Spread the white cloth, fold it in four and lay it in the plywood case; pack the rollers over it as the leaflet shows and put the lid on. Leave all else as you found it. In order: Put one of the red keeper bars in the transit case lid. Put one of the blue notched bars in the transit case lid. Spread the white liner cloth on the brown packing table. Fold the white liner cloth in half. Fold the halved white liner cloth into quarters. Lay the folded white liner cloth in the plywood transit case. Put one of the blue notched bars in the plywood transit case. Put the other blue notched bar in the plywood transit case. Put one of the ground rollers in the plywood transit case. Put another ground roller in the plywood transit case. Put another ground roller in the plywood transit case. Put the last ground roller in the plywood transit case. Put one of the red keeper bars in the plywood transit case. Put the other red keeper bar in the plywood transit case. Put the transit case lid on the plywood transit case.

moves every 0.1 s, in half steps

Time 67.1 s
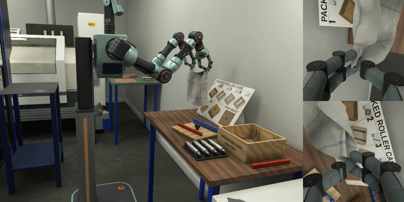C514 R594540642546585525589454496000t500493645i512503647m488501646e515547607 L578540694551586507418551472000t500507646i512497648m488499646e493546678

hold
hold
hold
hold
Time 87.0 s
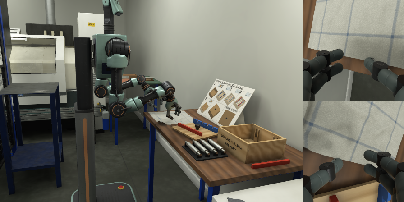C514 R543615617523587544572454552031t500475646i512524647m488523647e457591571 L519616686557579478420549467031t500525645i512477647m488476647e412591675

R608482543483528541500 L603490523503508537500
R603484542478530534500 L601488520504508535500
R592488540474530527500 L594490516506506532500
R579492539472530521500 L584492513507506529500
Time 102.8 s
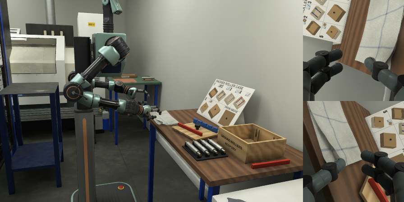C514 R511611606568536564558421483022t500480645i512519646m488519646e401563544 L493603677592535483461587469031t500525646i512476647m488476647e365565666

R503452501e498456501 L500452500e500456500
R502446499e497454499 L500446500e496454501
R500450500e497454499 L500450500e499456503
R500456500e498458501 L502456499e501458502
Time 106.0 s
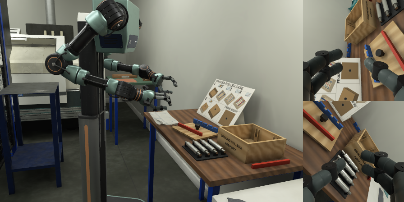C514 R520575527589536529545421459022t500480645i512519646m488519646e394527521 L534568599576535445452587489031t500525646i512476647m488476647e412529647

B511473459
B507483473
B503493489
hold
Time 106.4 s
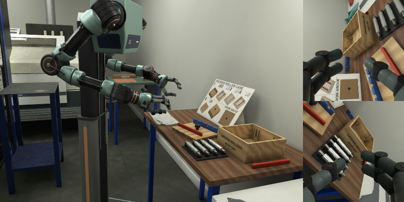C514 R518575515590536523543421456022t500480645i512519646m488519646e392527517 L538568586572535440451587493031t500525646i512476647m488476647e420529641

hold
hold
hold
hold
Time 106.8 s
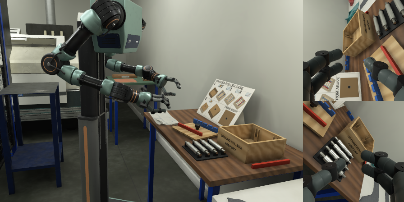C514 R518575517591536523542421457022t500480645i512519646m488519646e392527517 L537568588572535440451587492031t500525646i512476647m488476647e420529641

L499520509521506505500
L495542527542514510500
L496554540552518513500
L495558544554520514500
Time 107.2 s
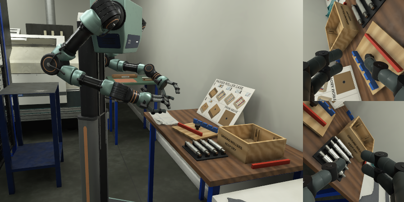C514 R518575517590536523543421456022t500480645i512519646m488519646e392527516 L536577593563556446446581523031t500525646i512476647m488476647e424530647

L497560542556524518500
L495560538554526518500
L495560538550530520500
L495562538549532522500
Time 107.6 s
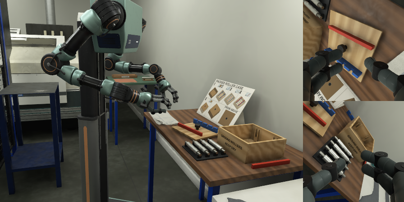C514 R518575516590536523543421456022t500480645i512519646m488519646e392527517 L534591602544581462446558561031t500525646i512476647m488476647e432536650

L496562540548534525500
L495560538544536526500
L495560538540538528500
L496560536539538530500
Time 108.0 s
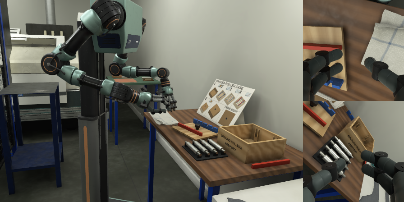C514 R518575517590536523543421456022t500480645i512519646m488519646e392527517 L533604611520596481459526587031t500525646i512476647m488476647e444544645

L496558536535538532500
L497554531530536529500
L497534520520522518500
hold
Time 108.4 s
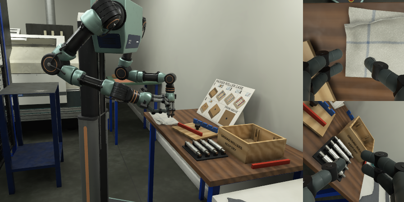C514 R518575517590536523543421456022t500480645i512519646m488519646e392527517 L532614617501600497475503597031t500525646i512476647m488476647e454549637

hold
L498498501500500500500
hold
L504504499
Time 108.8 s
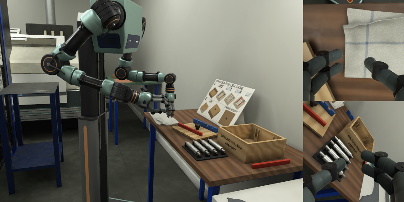C514 R518575517590536523543421456022t500480645i512519646m488519646e392527517 L531614617501600497476503597031t500525646i512476647m488476647e454549637

L512530491510500503500
L517556483517500504500
L513562484
L504554492504500500500
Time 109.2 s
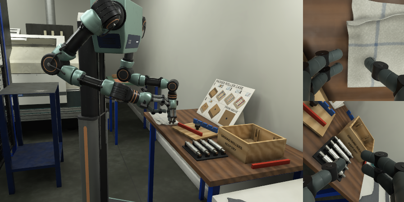C514 R518575516590536523543421456022t500480645i512519646m488519646e392527517 L534625614498600505476495597031t500525646i512476647m488476647e459551628

L498532501
hold
L499504503
L499504503
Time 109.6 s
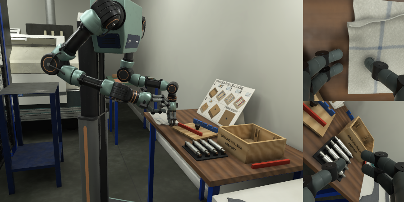C514 R518575517591536523542421456022t500480645i512519646m488519646e392527517 L534627614499600505476495597031t500525646i512476646m488477646e459551628

Lt500496500i500503501m500503501
L498504505t500495500i500504501m500504501
L498504507t500495500i500504500m500504500
L497506510t500495500i500505500m500506500
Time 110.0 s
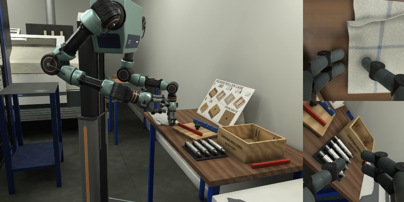C514 R518575516590536523542421456022t500480645i512519646m488519646e392527517 L534627614499600504476495597023t500520646i512479647m488480647e459551628

L496506512t500495500i500505500
Lt500495500i500505500m500505500
L495504510t500495500i500505500m500505500
L495504510t500495500i500505500m500505500
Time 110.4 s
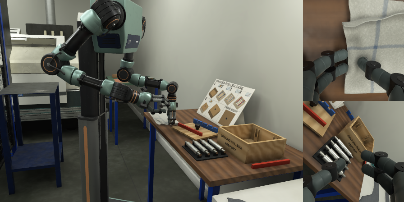C514 R518575516590536523543421456022t500480645i512519646m488519646e392527517 L534627616499600505476495597011t500513645i512484646m488485646e459551629

L495504508t500495500i500504500m500505500
L495504508t500495500i500504500m500505500
L496504508t500495500i500505500m500505500
L496506508t500495500m500505500
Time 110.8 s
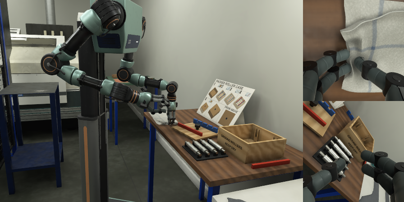C514 R518575516590536523542421456022t500480645i512519646m488519646e392527517 L534627617499600505475495597003t500509646i512487647m488490647e459551630

L496506508t500495500i500506500m500506500
L495506508t500500499m500506500
L495506510i500502499m500507499
Lt500500499m500508499
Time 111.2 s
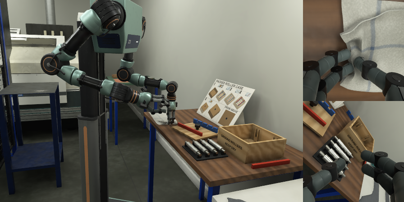C514 R518575516590536523543421456022t500480645i512519646m488519646e392527517 L534627618499600505475495597001t500510646i512488647m488494647e459551631

Lt500495498i500504498m500504498
L495506504t500492497i500506498m500505497
hold
Lt500493498m500505498
hold
Lt500492497i500505498m500507497
Lt500487494i500508497m500511495
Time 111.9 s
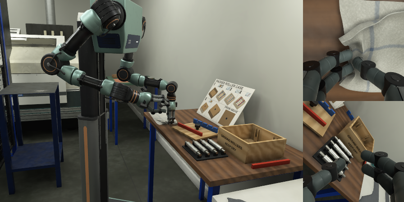C514 R518575516590536523543421456022t500480645i512519646m488519646e392527517 L533627618499600505476495597000t500507645i512491646m488494647e458551632

L496504501t500485493i500510496m500513494
L496496501i500510496
L496484501t500485493
L499466503
L500458500
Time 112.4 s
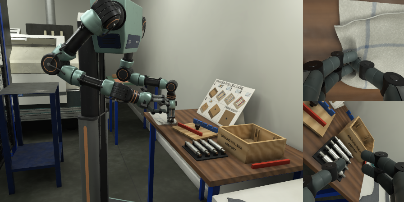C514 R518575517590536523543421456022t500480645i512519646m488519646e392527517 L533624618499600505476495597000t500505645i512498643m488493647e458551632

L500472500m500514494
hold
L500498500
hold
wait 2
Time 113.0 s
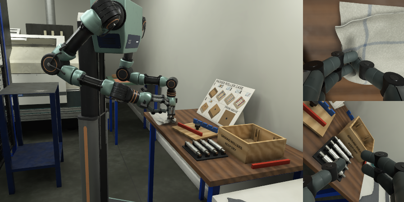C514 R518575517590536523543421456022t500480645i512519646m488519646e392527517 L533620618499600505476495597000t500505645i512498643m488493647e457551632

hold
L498498501
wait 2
L499502503
L500510504
L498520507
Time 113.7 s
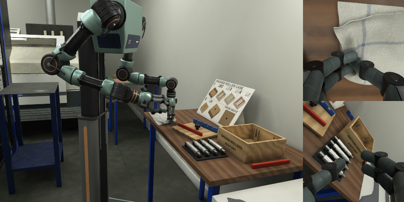C514 R518575517590536523543421456022t500480645i512519646m488519646e392527517 L533621619499600505476495597000t500505645i512498643m488493647e457551633

L498526507
L498526507
L500516504
L499508503
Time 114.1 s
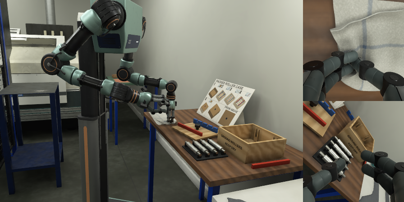C514 R518575517590536523543421456022t500480645i512519646m488519646e392527517 L533626620499600505475495597000t500505645i512498643m488493647e458551634

L500502500t500494496i500497500m500507496
L500498496t500509500i500486503m500493499
L502496493t500519501i500479504m500484500
L502496493t500521502i500482503m500482501
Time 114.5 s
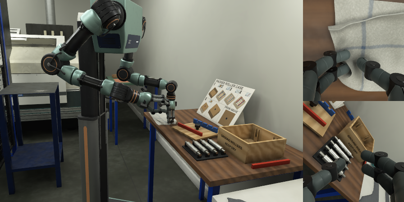C514 R518575517590536523543421456022t500480645i512519646m488519646e392527517 L533626619499600505476495597016t500517645i512484646m488484647e458551633

L502496493t500513500i500489501m500488500
L501496491m500495500
L502496493m500499500
L502496493t500499500
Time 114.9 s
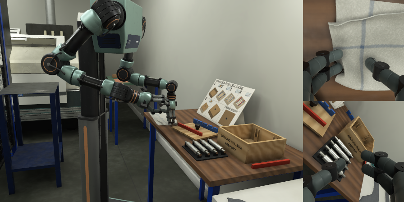C514 R518575517590536523543421456022t500480645i512519646m488519646e392527517 L533625618499600505476495597032t500526645i512477647m488476647e458551632

L502498493t500499501
L502498493
L500498496
hold
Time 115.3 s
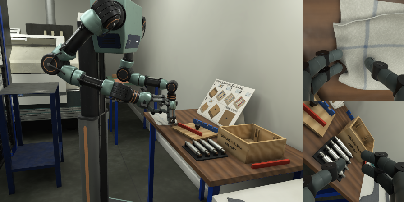C514 R518575517590536523543421456022t500480645i512519646m488519646e392527517 L533625617499600505476495597031t500525646i512476647m488476647e458551630

L499498498
hold
hold
hold
L490492491503500501500t500503500i500497500m500497500
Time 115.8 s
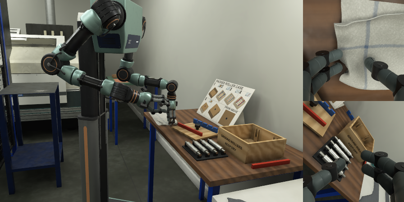C514 R518575517590536523543421456022t500480645i512519646m488519646e392527517 L533625616499600505476495597031t500525646i512476647m488476647e458551630

L480490482
L482506485
L492524495
L497520499
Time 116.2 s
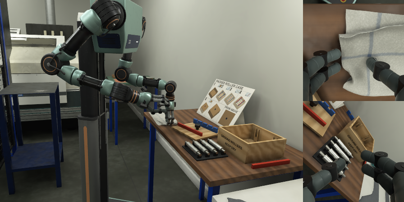C514 R518575516590536523542421456022t500480645i512519646m488519646e392527517 L530626614498600506476493597037t500528646i512474647m488473647e456551626

L503508501
hold
L501504502i500498501
Lt500495500i500503501m500503501
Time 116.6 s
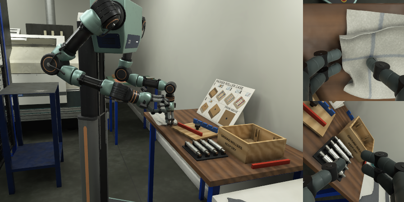C514 R518575516591536523542421456022t500480645i512519646m488519646e392527517 L530627614498600506476494597036t500528646i512474646m488474646e456551626

L500504504t500494500i500504501m500504501
L499504509t500494499i500504500m500504500
L498506511t500494500i500505500m500505500
L498506511t500494500i500505500m500505500
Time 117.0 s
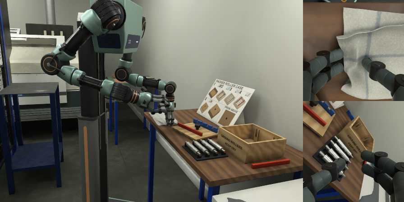C514 R518575516590536523542421456022t500480645i512519646m488519646e392527517 L531627614499600505476494597024t500520646i512478646m488478646e456551627

L495504510t500495500i500505500m500505500
L495504510t500494500i500505500m500505500
L495504510t500494500i500505500m500505500
L497504510t500494500i500505500m500504500
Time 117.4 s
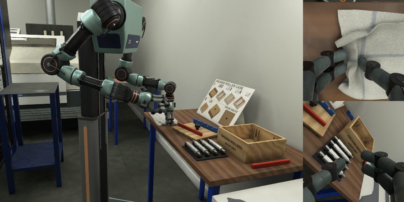C514 R518575516590536523543421456022t500480645i512519646m488519646e392527517 L530627616499600506476494597012t500513646i512484646m488483646e456551629

L497504510t500494499i500504500m500504500
L497504510t500494499i500505500m500504500
L496504508t500495500m500504500
L496504508t500495500i500504500m500504500
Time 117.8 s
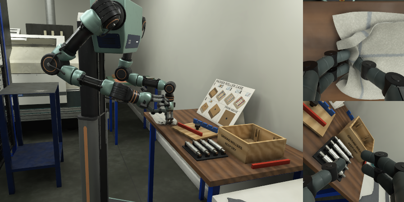C514 R518575516590536523543421456022t500480645i512519646m488519646e392527517 L530627617499600506476494597003t500508646i512488647m488487646e455550630

L495504510t500495500i500505500m500504500
Lt500499500m500505500
L496506508i500506500m500506500
Lt500500499i500507499m500506499
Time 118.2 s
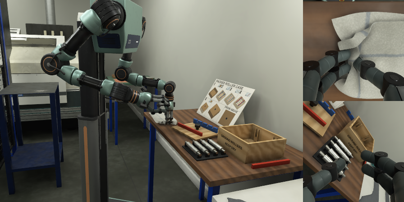C514 R518575516590536523543421456022t500480645i512519646m488519646e392527517 L530627618499600506475494597002t500508646i512488648m488490648e455550631

Li500507499m500507499
Li500507499m500507499
Li500507499m500507499
Lt500498499i500507499m500507499
Li500508499m500503499
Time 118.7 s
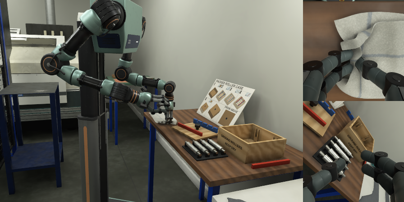C514 R518575516590536523542421456022t500480645i512519646m488519646e392527517 L530627618499600506475494597001t500511647i512492648m488493648e455550631

L498506505t500495498i500504498m500504498
L498498505t500489495i500508496m500508496
L498488505t500484492i500512494m500512494
L499470503t500482491i500514493m500514493
L500458500t500483492
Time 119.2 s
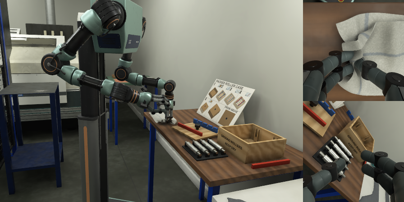C514 R518575517590536523543421456022t500480645i512519646m488519646e392527517 L530624619498600506476494597000t500509645i512493647m488495647e454550632

L497470499i500513494m500513494
hold
L500498500
hold
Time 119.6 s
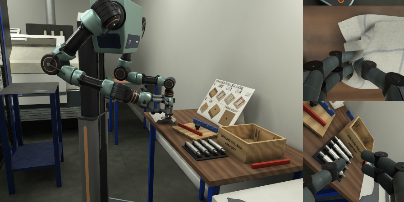C514 R518575517590536523543421456022t500480645i512519646m488519646e392527517 L529620619498600506476494597000t500508645i512493647m488495647e454550632

hold
hold
L499498503497498499500
L496486523484498497500
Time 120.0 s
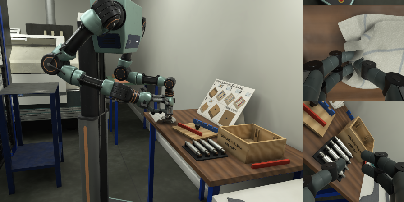C514 R518575517590536523543421456022t500480645i512519646m488519646e392527517 L529620619498600506475494597000t500508645i512493647m488495647e454550633

L491474544470500494500
L488466554463500493500
L486462552463500493500
L488462547465500492500
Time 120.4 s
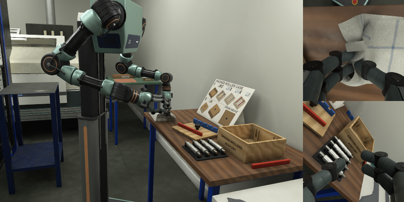C514 R518575517590536523543421456022t500480645i512519646m488519646e392527516 L527614628503598483475517595000t500508645i512493647m488494647e453539665

L487466545465500492500
L487470545465500492500
L486472548465500492500
L489480545469500492500
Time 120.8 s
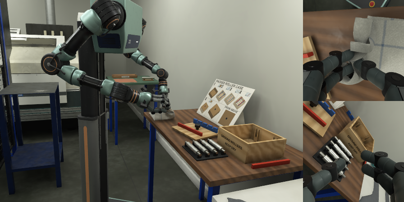C514 R518575517590536523542421456022t500480645i512519646m488519646e392527516 L524607637508591459477542588000t500508645i512493647m488494647e461511694

L491490540476500492500
L491496533478498493500
L490498536480498493500
L492498535480498493500
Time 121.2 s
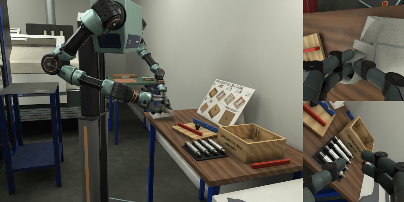C514 R518575517590536523543421456022t500480645i512519646m488519646e392527517 L523606645513582445479557580000t500508645i512493647m488494647e469497701

L490506547478500493500
L485516563473500491500
L484524572472500489500
L484534570478500491500
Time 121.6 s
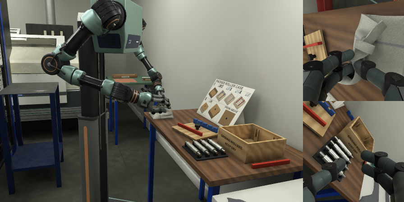C514 R518575517590536523543421456022t500480645i512519646m488519646e392527517 L520609658518570431483571568000t500507645i512493647m488494647e464502699

L483546568485500495500
L483554564490500497500
L485552557493500498500
L488548543
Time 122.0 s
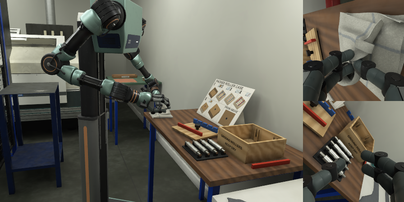C514 R518575517590536523543421456022t500480645i512519646m488519646e392527517 L517619672520562425485578561000t500507645i512493647m488494647e464520689

L493534526
L496516512
hold
hold
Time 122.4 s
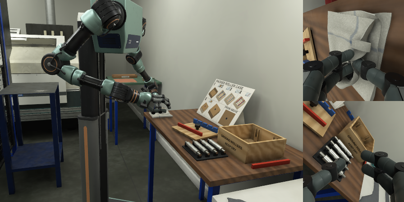C514 R518575517590536523543421456022t500480645i512519646m488519646e392527517 L516624675520562424485578561000t500507645i512493647m488494647e468526685

hold
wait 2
Lt500491495i500507496m500508496
Lt500502499i500497499m500497499
Lt500510500i500491499m500490499
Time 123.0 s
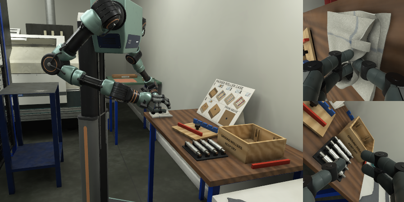C514 R518575517590536523543421456022t500480645i512519646m488519646e392527517 L516624676520563425485578561000t500508645i512492646m488493647e468525685

Lt500511501i500490500m500489500
Lt500509501
Lt500503500
Li500499500m500499500
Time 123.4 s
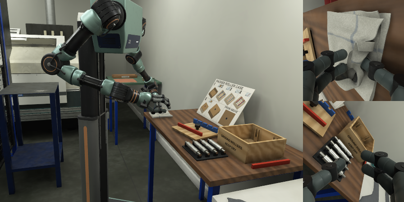C514 R518575517590536523543421456022t500480645i512519646m488519646e392527517 L516624676520563425485578561018t500518645i512483646m488483647e468525685

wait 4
L499498496
hold
hold
hold
L494484524
